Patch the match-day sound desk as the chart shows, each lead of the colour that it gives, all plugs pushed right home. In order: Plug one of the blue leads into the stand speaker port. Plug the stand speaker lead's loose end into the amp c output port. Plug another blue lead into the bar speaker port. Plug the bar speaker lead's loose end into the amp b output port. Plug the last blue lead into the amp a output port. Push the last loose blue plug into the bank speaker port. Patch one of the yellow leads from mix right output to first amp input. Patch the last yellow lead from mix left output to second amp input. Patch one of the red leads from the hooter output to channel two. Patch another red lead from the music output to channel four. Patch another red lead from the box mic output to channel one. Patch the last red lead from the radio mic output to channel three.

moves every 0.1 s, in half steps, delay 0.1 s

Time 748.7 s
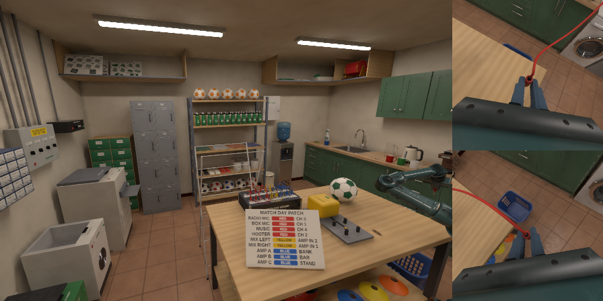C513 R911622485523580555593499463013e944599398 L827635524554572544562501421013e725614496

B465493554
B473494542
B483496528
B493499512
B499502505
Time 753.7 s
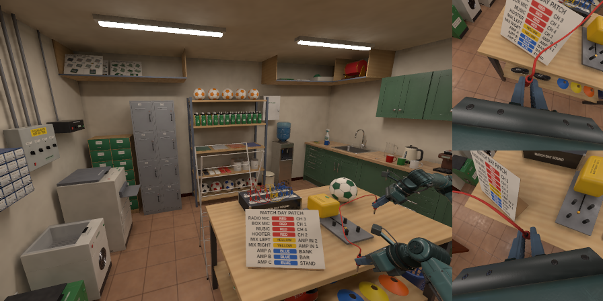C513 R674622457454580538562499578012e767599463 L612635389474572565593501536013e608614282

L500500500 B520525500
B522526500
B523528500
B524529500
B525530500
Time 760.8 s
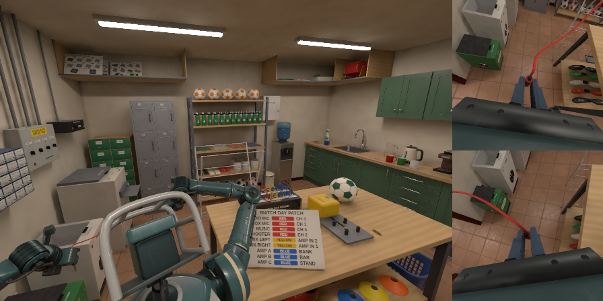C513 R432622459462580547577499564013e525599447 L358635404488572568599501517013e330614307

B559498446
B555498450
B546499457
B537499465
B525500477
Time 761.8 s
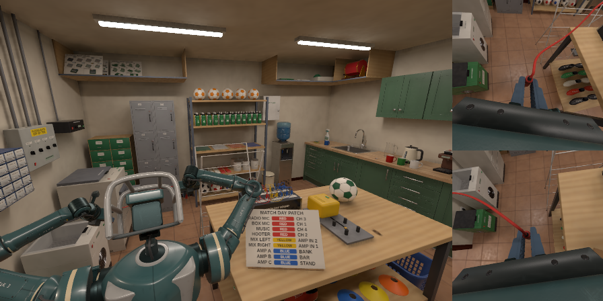C513 R443622492474580554590499544013e529599459 L358634457504571570600501493013e308614366

B529509464
B535511456
B541513449
B547514442
B552515436
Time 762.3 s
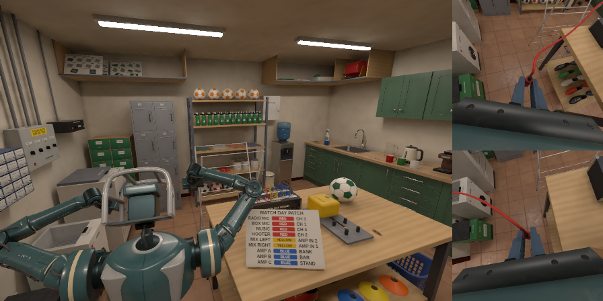C513 R450622507483580558596499529013e531599459 L361634486515572568597501477013e296614407

B555516431
B558517427
B560517425
B563518421
B563518421
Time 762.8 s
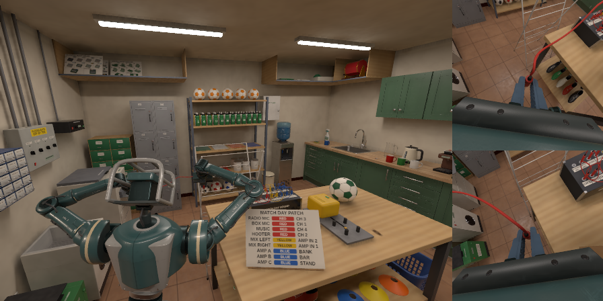C513 R468622527500580560600499501013e532599459 L376635532534572561587501451013e293614474

B564518420
B563517422
B562517423
B559516426
B555516430
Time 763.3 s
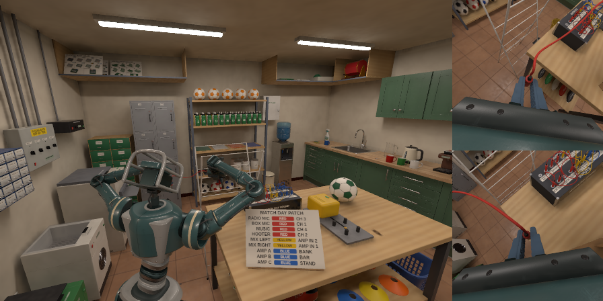C513 R494622542518580557596499471013e535599458 L408635574550572548568501427013e310614544

B551515436
B547514441
B542513447
B536511455
B530510462
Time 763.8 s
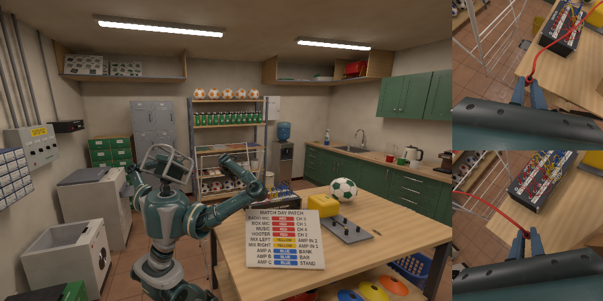C513 R516622548530580551587499450013e536599457 L439635599560572535550501413013e336614590

B523508470
B516505479
B509503489
hold
hold
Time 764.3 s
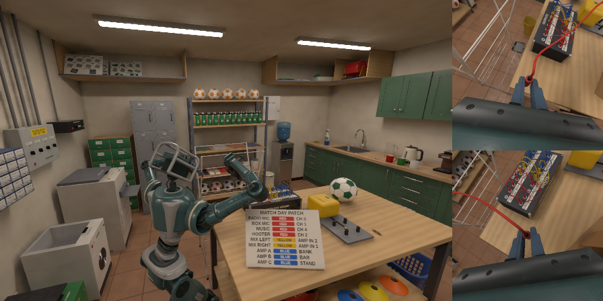C513 R524622549535580549582499443013e536599456 L452635606563572530542501409013e346614603

hold
hold
hold
hold
hold
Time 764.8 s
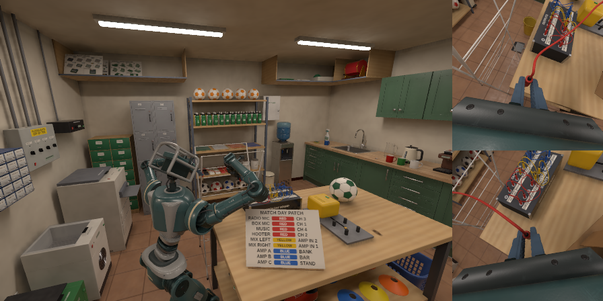C513 R524622549535580549582499443013e536599456 L452635606563572530542501409013e345614603

R517500504 L517500504
R536498509500502500500 L536500509
R561498514500504500500 L564502517500498500500
R581498519500506500500 L586502522
R592500522500506500500 L595504523500498500500
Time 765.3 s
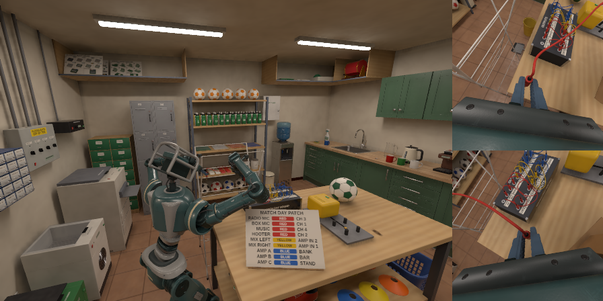C513 R536621552536580548580499441013e538602457 L465635609562572530543501410013e358609606

R595500523500506500500 L596506524e589468509
R592500522502506499500 L596506524502498499500
R590502521502508499500e504504517 L596508524
R592506522500508500500e502502522 L596512524500498497500
R589508522500508500500e503506526 L594514525499496498500
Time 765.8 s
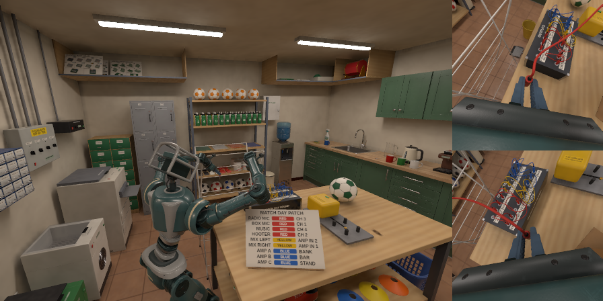C513 R562622558539581545577499436013e539604462 L491637616562572531544501410013e383603608

R588512521502508499500e506508532 L593518524
R588514521502508499500e504508533 L593522524502498499500
R588518521502510499500 L593526524502496499500
R583524522502510499500 L590532524
R580530521502510499500 L587540523502496499500
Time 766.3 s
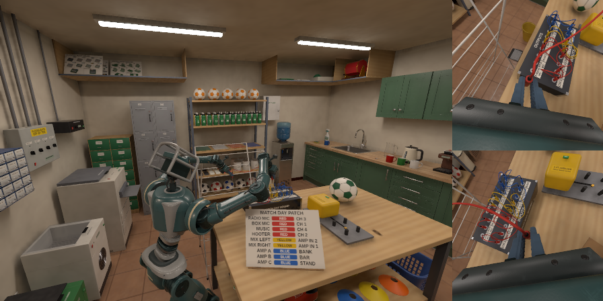C513 R586627563542581542571499429013e541607472 L517644622560573533547501412013e408607605

R576536520502512499500 L583546522
R567546517502514499500 L576556520502496499500
R557554515502514499500 L567566517499494498500
R544564512500512500500 L554578515
R530568508500508500500 L539580512502498499500
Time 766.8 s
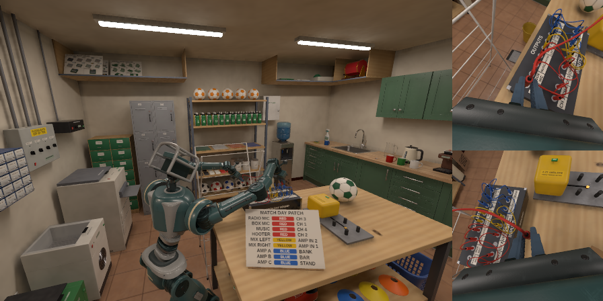C513 R603641568547580536562499422013e541613483 L537661627560573535550500414013e429620598

R512556505502504499500 L521566506
R503538500 L507546502
R497518500 L501522502
hold
hold
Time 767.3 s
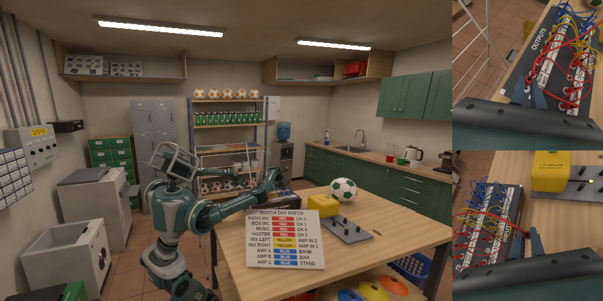C513 R605651568548580536561500421013e543617483 L540672628560572536551500414013e433626597

hold
hold
hold
R500500500
hold
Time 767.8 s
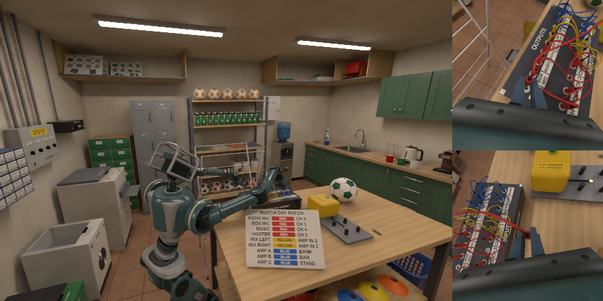C513 R605651568548580536561500421013e543617483 L540672628560572536551500414013e433626597

hold
hold
L500510497
L502518493502500499500
L504520492
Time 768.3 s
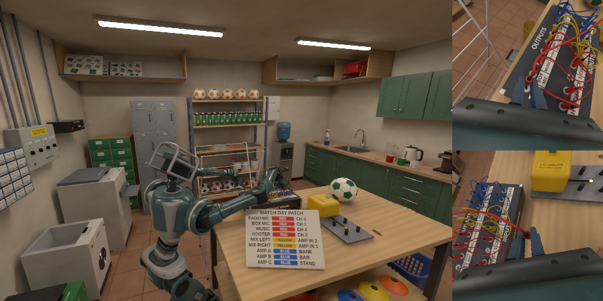C513 R605651568548580536561500421013e543617483 L540674627560572536551500414013e433627597

L504518492500500497500
L503518495500498497500
L500514500
L500514500
L500514500
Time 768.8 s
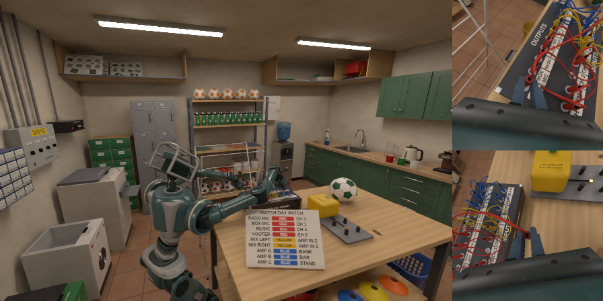C513 R605651568548580536561500421013e543617483 L540678626561571537552500414013e433629597

L500508500
hold
hold
L500508500
L500516500
L501520502
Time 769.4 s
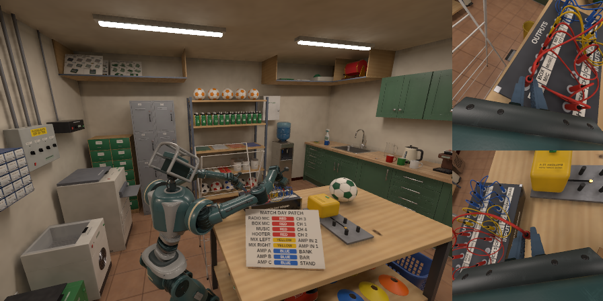C513 R605651568548580536561500421013e543617483 L540680626561570537552500414013e433630597

L501526502
L503530503
L504530505
L504534505
L504540505
